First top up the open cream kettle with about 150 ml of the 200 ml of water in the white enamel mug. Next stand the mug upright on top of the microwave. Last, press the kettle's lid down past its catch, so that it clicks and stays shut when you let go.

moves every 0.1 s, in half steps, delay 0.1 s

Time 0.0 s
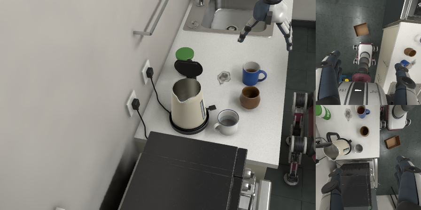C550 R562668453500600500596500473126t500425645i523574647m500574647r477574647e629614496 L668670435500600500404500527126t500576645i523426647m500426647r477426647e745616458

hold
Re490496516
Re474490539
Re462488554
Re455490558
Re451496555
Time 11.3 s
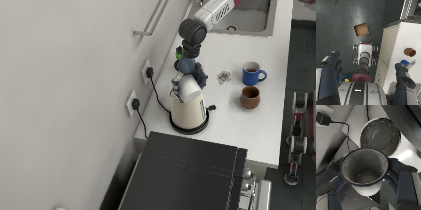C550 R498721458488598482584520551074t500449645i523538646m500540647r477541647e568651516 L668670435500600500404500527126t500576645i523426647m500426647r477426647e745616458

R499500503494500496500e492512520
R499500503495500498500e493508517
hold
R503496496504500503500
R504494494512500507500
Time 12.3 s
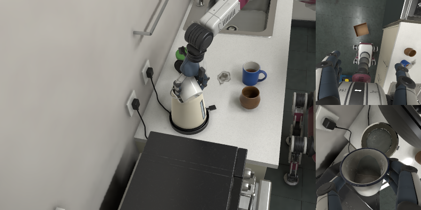C550 R499720457479598500582518554074t500449645i523538646m500540647r477541647e571649507 L668670435500600500404500527126t500576645i523426647m500426647r477426647e745616458

R503498496522500514500
R502498499512500507500
hold
R500498500
hold
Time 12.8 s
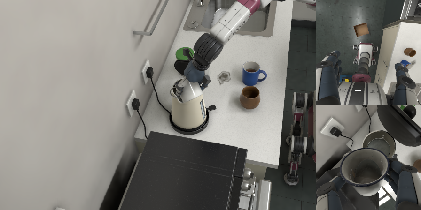C550 R499720456470594516581516557074t500449645i523538646m500540647r477541647e576648497 L668670435500600500404500527126t500576645i523426647m500426647r477426647e745616458

hold
hold
R500498500
hold
hold
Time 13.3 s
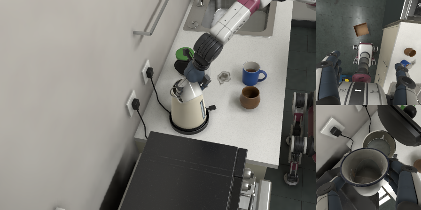C550 R499720456470594516581516557074t500449645i523538646m500540647r477541647e576648497 L668670435500600500404500527126t500576645i523426647m500426647r477426647e745616458

R502498495502498504500
R504498485503494505500
R507498472507488510500
R509498460511482513500
R513498449513478518500
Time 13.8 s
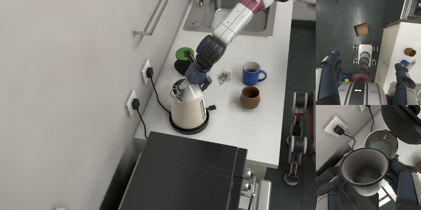C550 R500720453466592517577517561074t500449645i523538646m500540647r477541647e577648495 L668670435500600500404500527126t500576645i523426647m500426647r477426647e745616458

R514496442512476521500
R513498440513474523500
R513498440515472522500
R513498440514472520500
R513496440512474521500
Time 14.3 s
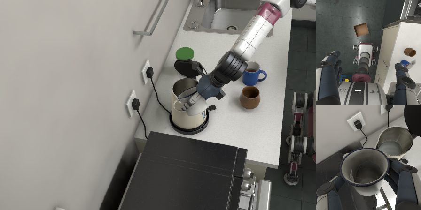C550 R503719437444581518555521581074t500449645i523538646m500540647r477541647e588647481 L668670435500600500404500527126t500576645i523426647m500426647r477426647e745616458

R514498442513474523500
R514498442515472522500
R513498440514472520500
R512500441514474520500
R512500443513474523500
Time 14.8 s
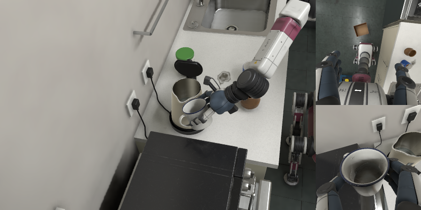C550 R506719422427568512532518593074t500449645i523538646m500540647r477541647e595649472 L668670435500600500404500527126t500576645i523426647m500426647r477426647e745616458

R512500443513474523500
R514500442515474522500
R512504441515472522500
R512506441515472522500
R512508443512474521500
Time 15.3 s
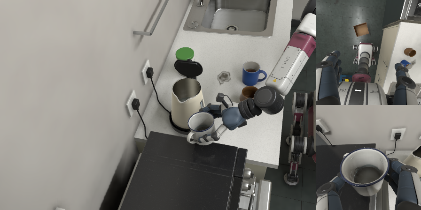C550 R509719405413549499503508600074t500449645i523538646m500540647r477541647e606657460 L668670435500600500404500527126t500576645i523426647m500426647r477426647e745616458

R512510443511478517500
R510516446509484514500
R508522456506490508500
R506526471
R504522485
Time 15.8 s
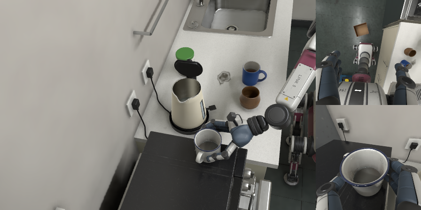C550 R512723391409539489488499599074t500449645i523538646m500540647r477541647e609667454 L668670435500600500404500527126t500576645i523426647m500426647r477426647e745616458

R502520495
R499516498
R500514500
R500508500
hold
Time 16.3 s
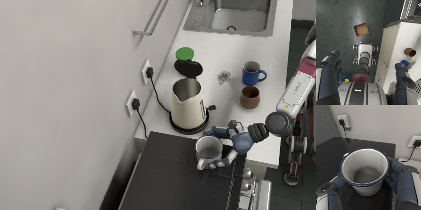C550 R512727390408539489488499599074t500449645i523538646m500541646r477541647e609670453 L668670435500600500404500527126t500576645i523426647m500426647r477426647e745616458

hold
hold
R500504500t500515499i500492499m500491499r500491499
R500500500t500501500i500500501m500500501r500500501
Rt500499500i500502500m500502500r500502500
